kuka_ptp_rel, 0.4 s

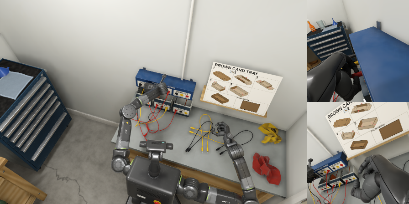R joints 147 89 -97 123 -77 55 -93, 421 -263 372, 31 85 -42, 94 -35 0, 9, tips 17 29 106, 18 64 108, 6 43 74, -10 40 66, -22 39 59. L joints 125 14 -120 55 -106 96 -50, 694 263 228, 41 14 -90, 3 -99 -14, 0, tips 13 -37 105, 19 -57 108, 7 -45 63, -10 -43 56, -22 -42 51. Torso joints 196. Base. Camera -366 -152 1602, 56 20 -81, 33 -94 -1

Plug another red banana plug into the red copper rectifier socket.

R: PTP_REL {A1 -0.10, A2 -0.10, A3 -0.09, A4 -0.14, A5 -0.02, A6 -0.11, A7 -0.08}
L: PTP_REL {A1 -0.52, A2 -0.65, A3 -0.01, A4 -1.34, A5 -0.04, A6 -0.28, A7 -0.50}
